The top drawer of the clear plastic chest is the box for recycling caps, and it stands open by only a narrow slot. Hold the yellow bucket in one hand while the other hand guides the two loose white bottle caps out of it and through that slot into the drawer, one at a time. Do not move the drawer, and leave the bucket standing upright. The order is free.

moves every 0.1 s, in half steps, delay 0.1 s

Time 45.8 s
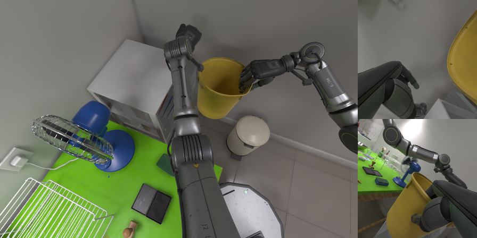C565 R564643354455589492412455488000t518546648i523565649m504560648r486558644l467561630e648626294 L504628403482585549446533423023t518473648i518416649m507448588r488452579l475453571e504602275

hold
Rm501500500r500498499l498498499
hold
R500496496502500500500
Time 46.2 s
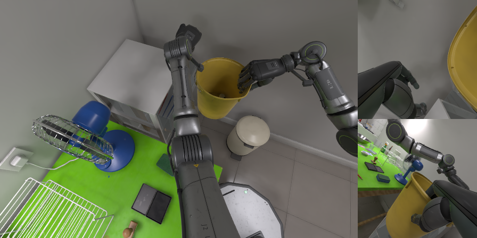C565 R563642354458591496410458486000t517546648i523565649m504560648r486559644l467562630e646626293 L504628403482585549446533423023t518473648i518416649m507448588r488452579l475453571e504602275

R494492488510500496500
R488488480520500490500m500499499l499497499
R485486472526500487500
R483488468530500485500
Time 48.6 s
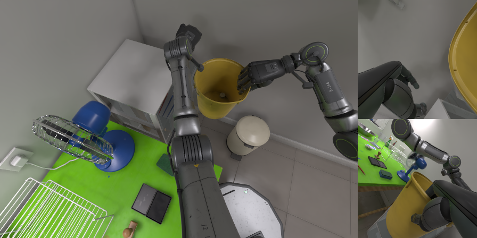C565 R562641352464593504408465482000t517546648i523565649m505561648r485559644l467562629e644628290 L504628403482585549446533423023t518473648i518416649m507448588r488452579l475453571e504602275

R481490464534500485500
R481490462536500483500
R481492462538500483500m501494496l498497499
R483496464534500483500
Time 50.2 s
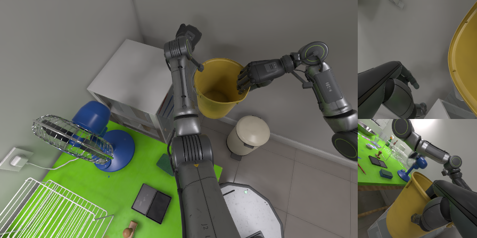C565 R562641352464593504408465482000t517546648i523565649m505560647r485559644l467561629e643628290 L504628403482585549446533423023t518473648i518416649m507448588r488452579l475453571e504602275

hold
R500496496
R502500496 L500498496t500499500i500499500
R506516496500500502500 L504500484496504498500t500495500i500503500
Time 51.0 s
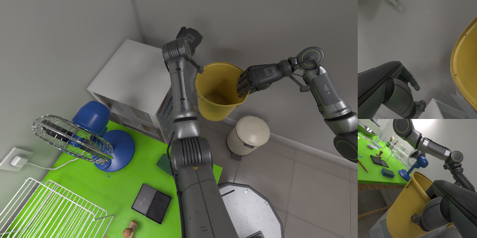C565 R563646352464593503408465482000t517546648i523565649m505560647r485559644l467561629e644629289 L506629399486588546445531423014t518467648i519421649m507448588r488452579l475453571e503603273

R520626494502480502500 L530520399460522479500i500502500
R502618490504466502500 L532520393456524479500
R484596484504454502500t502531486m500498499l501497499 L530520391456524479500t501487497i502513497m500500498r500499497l500500498
R468564479502444500500 L526520397460524481500t500499500i500501500m500500501r499500500l500501500
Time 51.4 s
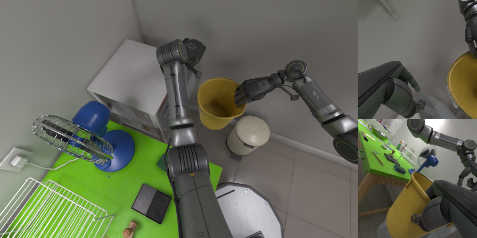C565 R566668351463593498411464472000t517546648i523565649m505560647r485559644l467561629e644629288 L511632383500596527439522424010t518464648i519424649m507448588r488452579l475453571e501607269

R461536475500438498500 L524518404462522483500t500494498i500505498m500500499r500500499l500500499
R455510473498438496500 L524520404462522483500t499506502i498494502m500500501r500500501l500500501
R451496471494442496500 L526524401458522485500r500500501
R453486475482460494500 L526534393456522487500
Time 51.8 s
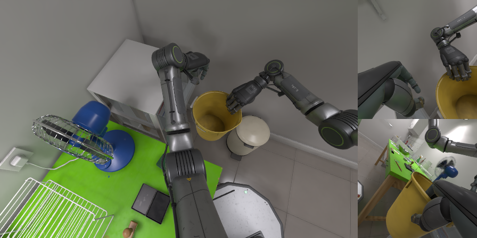C565 R559677346467593484428464441000t517546648i523565649m505560647r485559644l468561630e630623299 L517637363513599502430511429005t518460647i519428649m507448588r488452578l474454571e499609266

R460482479474478489500 L526542389454524491500i500499500
R476484488478492490500 L524554386454524497500
L522566388454526501500
L520584400458524507500
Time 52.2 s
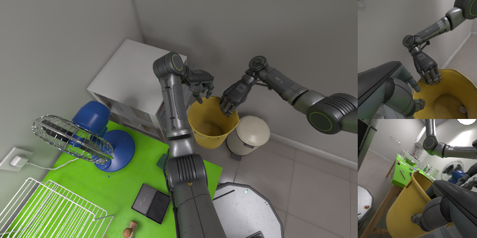C565 R553675343475592469435460435000t517546648i523565649m505560647r485559644l468561629e618613309 L521645343515596476422497438009t518463648i518426649m507448588r488452579l474454571e500612263

L518602414464520513500
L517618436474516515500
L519626452484512514500
L523630464494510508500
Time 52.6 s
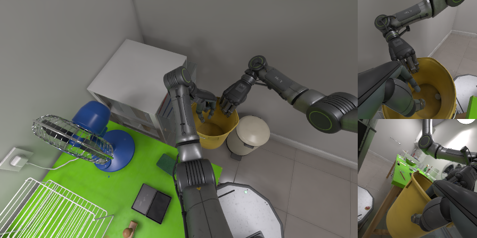C565 R554675343476592469434461436000t518546648i523565649m505560647r485559644l468561629e617613309 L524662329505590456416480450009t518463648i518426649m507448588r488452579l474454571e506615260

R500496498 L527628471504508504500
L532622477510512502500
L536612479514518500500
L540592487516526498500
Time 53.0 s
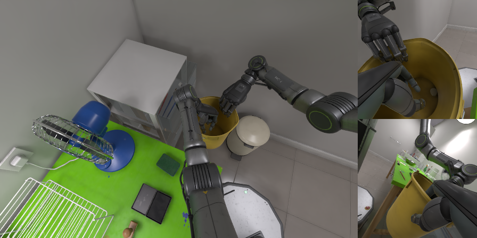C565 R553675343476592469434461436000t518546648i523565649m505560647r485559644l468561629e617613309 L528684325500590456414478455009t518463648i518426649m507448588r488452579l474454571e511618258

L540572493520530496500
L538550499520530494500
Rm500499499l499497499 L534534499516526494500
L522518498510518494500
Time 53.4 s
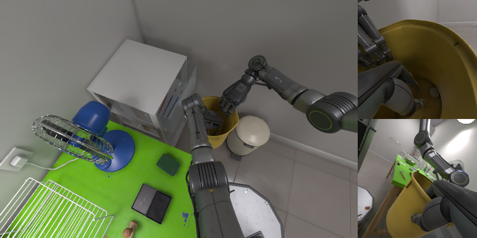C565 R554675343476592469434461436000t518546648i523565649m505560647r485559644l468561629e617612309 L534696324496593464407483467009t518463648i518426649m507448588r488452579l474454571e515617259

hold
hold
L498496498502500500500
hold
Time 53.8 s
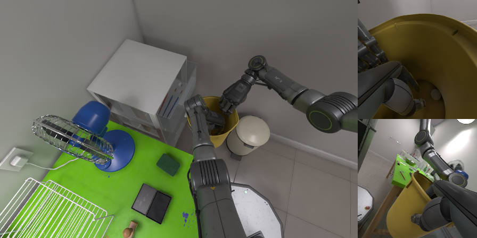C565 R554675343476592469434461436000t518546648i523565649m505560647r485558644l467561629e617612309 L537699324495595468404486474009t518463648i518426649m507448588r488452579l474454571e516616261

hold
L504518506504492502500t500497499i500501500
L506536514506484502500t500496499
R502498494498502504500 L506544512506482504500t501490497i501508498m500500498r500500498l501500498
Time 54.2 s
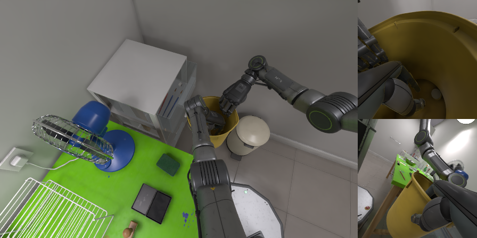C565 R553675343476592469434461436000t518546648i523565649m505560647r485558644l467561629e617612309 L537699325495595469405486473008t518463648i519426649m507448588r488452579l474454571e516616260

R502500490492504504500 L500534502502486506500t500499500i500501500m500500501r500499500l501500500
R504504480484508508500 L496520480492496508500t501496499i501505499m500500499r500500499l500500499
R505508470478512510500 L493508462482506510500t501490497i502510497m500500496r500500497l500499497
R507514462472516511500 L487498448474512511500t500502500i500499500m500500501r500500501l500500501
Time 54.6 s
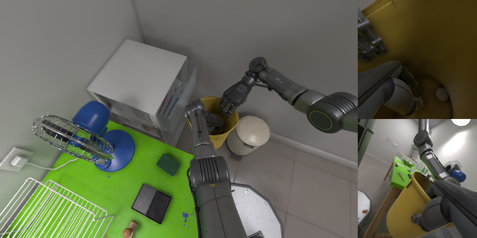C565 R554676341473589464434456440000t518546648i523565649m505560647r485558644l467561629e617613309 L537707325494594467408482465000t518456647i520432648m507448587r488452578l475453570e516614262

R509518458468518513500 L487494440470516511500t499507502i498494502m500500502
R509518458470518513500 L487492440472516511500l500500502
R507516460474516511500i500477489m500499500r499500500l500499499 L489492446474516509500i499496501
R503508472482510508500 L493492462482510506500i499497501
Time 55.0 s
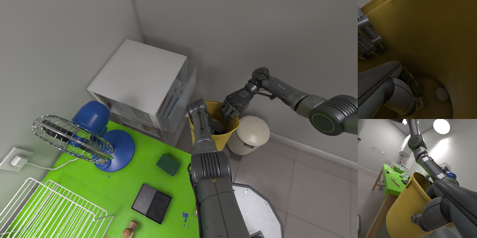C565 R555679334463580453431443455000t518546648i523565649m505560647r485558644l467561629e620614308 L534706315485587453407471477003t518460648i519430649m508448588r488452579l474453571e517612266

R500500484i499478490r500501500l500498499 Li499497501
Ri497482492r500501501l499496499 Li499497501
hold
Ri497481491r501496498l498496499
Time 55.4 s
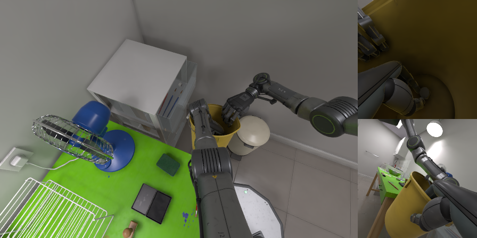C565 R555680332460577449431439461000t519546648i526565649m505560647r484560645l469562630e620615307 L533706312482584449407468482005t518461648i518428650m508448588r488452579l474453571e517609268

R500492498502500502500t499531486i497480491r501498499 L500496498502500500500
R498484510508494500500 L504496512510494498500i500498500
R495476526518488498500i498478490r501499499l498498499 L507494530518488496500
R493468540526482497500 L511494548526482495500
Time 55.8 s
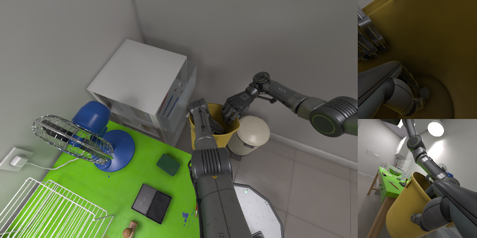C565 R555680333462578451431440458000t519546648i525566649m505560647r485559645l468561630e620615307 L534706314483585451407469480005t518461648i518428649m508448588r488452579l474453571e517610268

R493464546532480495500 L513494558532480493500
R495466542530478495500i496482492m500500501r500498499l498497499 L513496560532480493500
R495470536528480495500 L511496552530482493500i499500500
R498478522518488496500 L507496534520488494500
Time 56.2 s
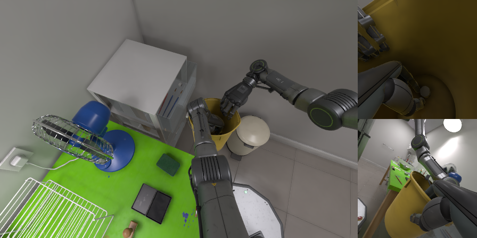C565 R554675341470587461435452441000t520546648i528565649m505560648r485559644l469562630e617611311 L537705325491593464409478465006t518461648i519427649m508448588r488452579l474453571e517614263

Rt498530486i496480491m501495496l497497499
R500492500502498500500
Ri498478490m500496497
Ri501475489 Li499500500
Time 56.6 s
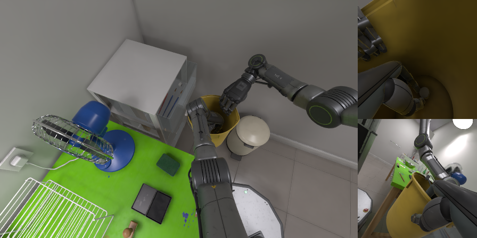C565 R554674344474590466437457435000t518546648i521565649m506560647r485558644l467561629e616610313 L537705328494595470410482460005t518461648i518428649m508448588r488452579l474453571e517615262

hold
Ri500477489m500497498r500499500 Li500501500
Rt499531486i499480490
R502494494
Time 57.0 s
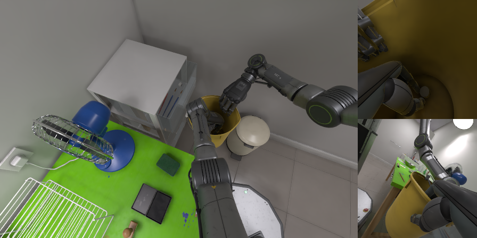C565 R553674344473590466437457435000t519545648i526564649m505559647r485558644l468561629e616609313 L537705328494595470410482460005t518461648i518428649m508448588r488452579l474453571e517615261

Ri496486494m500499500l498497499
Rt495534485i492493497
R502494494i493488495
Rt496531486i496480491 Li500499500
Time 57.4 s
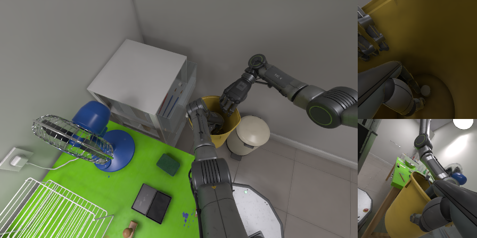C565 R554674344474590466437457435000t520546648i526566650m505560647r485558644l468561629e616610312 L537705328494595470410482460004t518461648i519429649m508448588r488452579l474453571e517615261

Rt497530487i498477490 L500498496
hold
Ri501476489 Lt500503500i499494500
Ri503475488 Lt500507500i498489500
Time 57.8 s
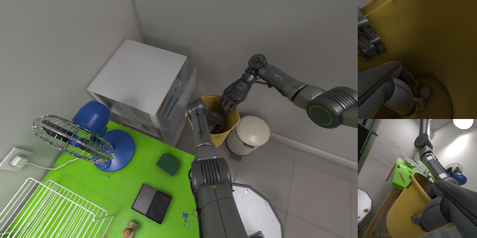C565 R554674344474590466437457435000t517546648i520564649m504560647r485558644l466561629e616610312 L537705328494595470410482460005t518461648i519429649m508448588r488452579l474453571e517615261

Ri502476488 Lt500510500i498484500
Ri498481491 Lt500509500i499484500
Lt500506500i500487500
Rt497532486i499480491r501500500
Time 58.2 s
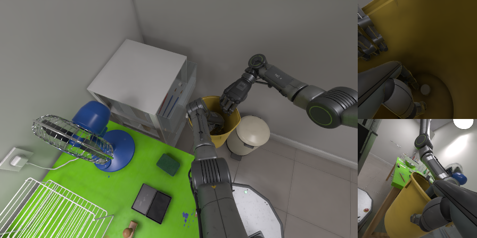C565 R554674344474590466437457435000t519545648i523564649m505559647r485558644l467562630e616610312 L537705328494595470410482460023t518471648i518413649m508448588r488452579l474453571e517615261

Ri501478490r501500500 L502498492500502498500
Ri502476489r500499500 L506496484498510496500i500498501
L510496478496516492500i500500501
L515496474494520490500i500501501
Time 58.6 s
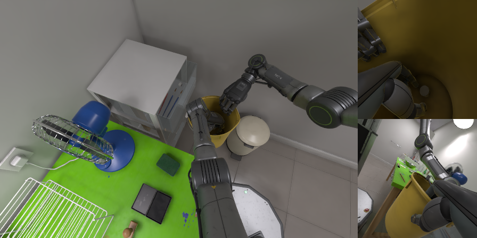C565 R554674344474590466437457435000t517545648i521564649m505559647r486558645l466561630e616610312 L538705328495595470409483461027t517473648i518409649m508448588r488452579l474453571e517615261

Ri499481491r500501500l500497499 L512498476494516490500i500502500
L506500482496510494500i500503500
Ri498482492m501499500l500496499
Rt495532486i497483492r500496498l499496498 Li500503500
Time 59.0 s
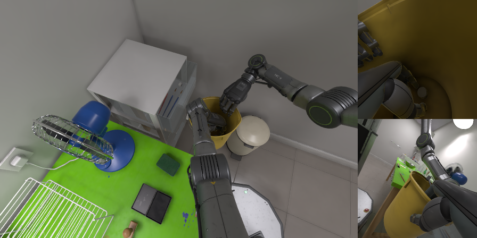C565 R554674344474590466437457435000t520545648i526564649m505559647r485560645l468563630e616610312 L540705325497595468405487471025t517473648i518412649m508448588r488452579l474453571e516613264

Lt500498500
Ri498481491m500499499 L500500492t500499500i500501500
Ri500479490r501499500l500496499 Lt501495499i501504499m500500499r500500499l501500499
Lt501491498i501509498m500500496r500500496l501500497
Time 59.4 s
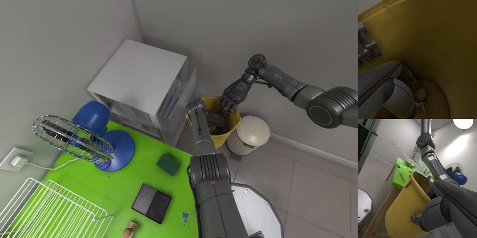C565 R554674344474590466437457435000t519545648i524564649m505560648r485558644l468562629e616610312 L540705325497595468405488471023t518472648i518415649m508448588r488452579l474453571e516613264

Ri500478490l500496499 Lt501487498i501512498
Ri503475488r500499499 Lt501490498i501509499m500500496r500500496l501500497
Ri501477489 Lt500496500i500504500m500500496r500500497l501499497
Rt495532485i497483492 Lt500498500i500503500m500500496r500500497
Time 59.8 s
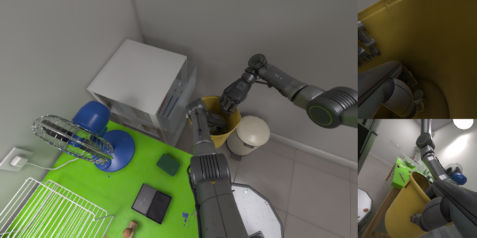C565 R554674344473590466437457435000t520545648i527564649m505560647r485558644l469562630e616610312 L540705325497595468405487471011t519464647i519423648m508448583r488452574l475453567e516613264

Rr500498499l499497499 Lt500494499i501506499m500500496r500499497l500500497
Ri498481492 Lt500491498i501508498m500500496r500499497l500500497
Ri499479491 Lt501489498i501510498m500500496r500499497
Lm500499497r500499497l500499498
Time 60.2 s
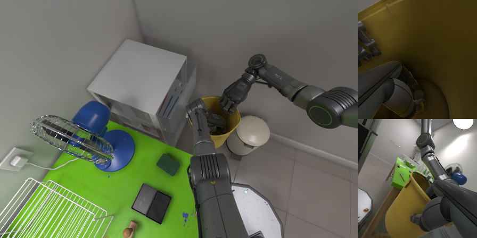C565 R554674344474590466437457435000t519546648i526565649m505560647r485558644l469562630e616610312 L540705325497595468405487471011t518464647i519423648m508448578r488452571l475452564e516613264

Rt493532485i494489495m500496497 Lt501489497l500499498
Rt491534485i492494497r501499500 Li502511497m500498499r499499498
Ri493488495m500497498 Lr499499498l500499499
Ri497480491
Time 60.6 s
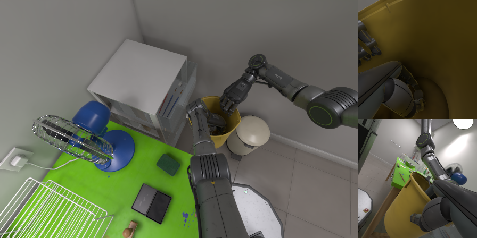C565 R554674344474590466437457435000t520546648i526566650m505559646r485558645l469562630e616610312 L540705325497595468405487471011t518463647i519424648m508447575r488450568l474451561e516613264

L500488498500502500500
L502474500
L492456500498496500500
L478442496494486502500
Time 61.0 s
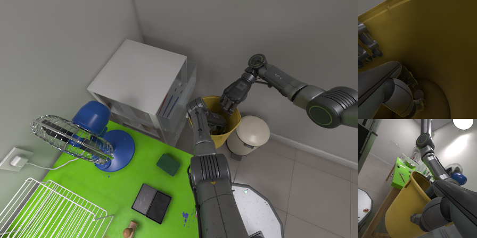C565 R554674344474590466437457435000t519545648i527565649m505559646r486558645l468562630e616610312 L540704325497595468405487472011t518464647i519424648m508446575r488450567l474450561e516613264

L460430491490474502500
L450418491486466500500
L450402495484462494500
L456386503486464490500
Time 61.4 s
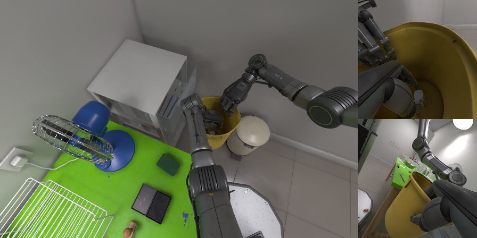C565 R554674344473590466437457435000t520545648i527565649m505559646r486558645l469562630e616610312 L534691324502593463410485459011t518463647i519424648m508446575r488450567l474450561e516619257

L464372509486470486500
Rt493531486r500498499 L466364513488478484500
L468362521492484484500
L467366533498486484500
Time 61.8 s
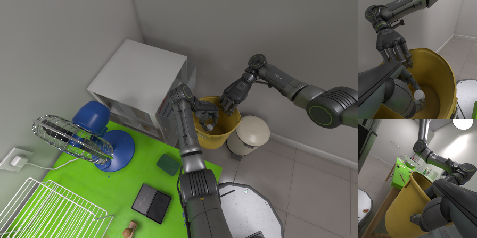C565 R554674344473590466437457435000t519545648i527565649m505559646r486558645l468562630e616610312 L528670326516589458418489445011t518463647i519424648m508446575r488450567l474450561e509621254

L469372551506486488500
L469384569516482494500
L468400589526480503500
L470418601534476509500
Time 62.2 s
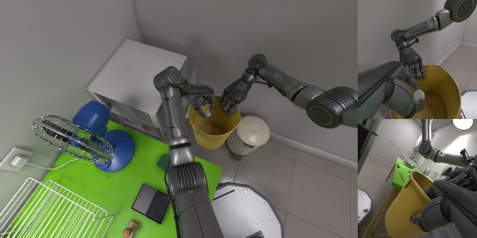C565 R554674344473590466437457435000t519545648i527565649m505559646r486558645l468562630e616610312 L524652333524590463422495438011t518463647i519424648m508446575r488450567l474450561e501616258

L470434611540474513500
L468448615544474517500
L468460619548474521500
L467466621549474525500t502489497r500499499
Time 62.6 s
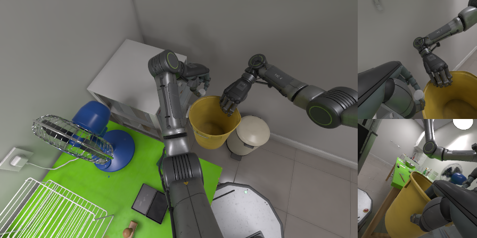C565 R554674344473590466437457435000t519545648i527565649m505559646r486558645l468562630e616610312 L518639356520597489432506427011t518463647i519424648m508446575r488450567l474450561e497611264

L467474623551476527500
L467480623553478529500
L465494623553480533500
L467508623553482535500
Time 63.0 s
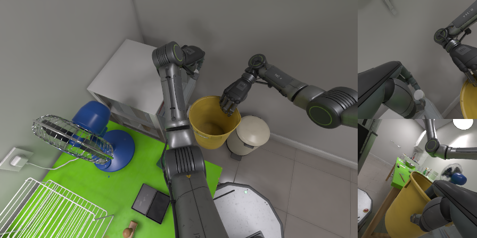C565 R554674344473590466437457435000t519545648i527565649m505559646r486558645l468562630e616610312 L511635378505598519441518421011t519464647i519424648m508446575r488449566l474450561e499608268

L470526615551486535500
L474548601547490533500
Rt492531486r500499499 L480566574537494525500
L487576544526496517500
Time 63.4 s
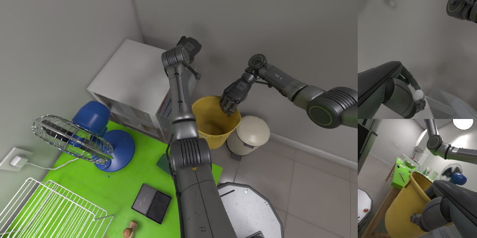C565 R554674344473590466437457435000t519545648i527565649m505559646r486558645l468562630e616610312 L506639397487590542443528423011t519464647i519424648m508446575r488449566l474450561e503604273

L494576518
Rr501497499 L498570502506498504500
L500562494
L500552492
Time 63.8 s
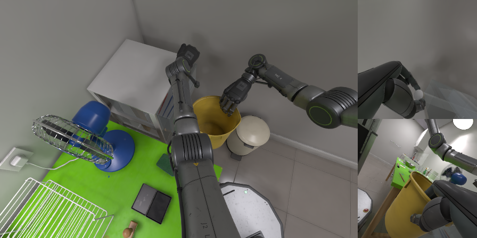C565 R554674344473590466437457435000t519545648i527565649m505559646r486558644l468562630e616610312 L504653404481584551442532425011t519464647i519424648m508446575r488449566l474450561e504601275

L500536492
Ri497480491r500499499 L500518492
hold
hold
